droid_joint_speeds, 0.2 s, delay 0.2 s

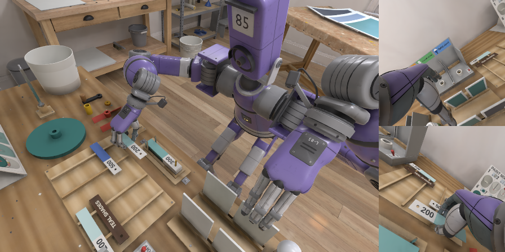R joints 123 60 -70 124 -117 87 -118, 529 -195 75, 2 0 -100, 100 -1 2, 25, tips 15 27 124, 24 67 125, 7 67 125, -10 42 58. L joints 155 55 -67 100 88 -106 44, 499 249 299, 0 0 -100, -100 0 0, 96, tips 15 12 123, 21 -106 124, 4 -106 125, -13 -107 122. Torso joints 251. Base. Camera 741 256 632, -54 -46 -71, -69 72 7

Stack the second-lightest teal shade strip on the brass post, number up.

[0.09, -0.49, -0.03, 0.35, 0.03, 0.45, 0.72, 0.89, 0.000, 0.000, 0.000, 0.000, 0.000, 0.000, 0.000, 0.000, 0.000, 0.000, 0.000, 0.000, 0.00, 0.00, 0.00, 0.00, 0.00, 0.00, 0.00, 0.00, 0.000, 0.000, 0.000, 0.000, 0.000, 0.000, 0.000, 0.000, 0.000, 0.000, 0.000, 0.000, 0.000, 0.000, 0.000, 0.00]
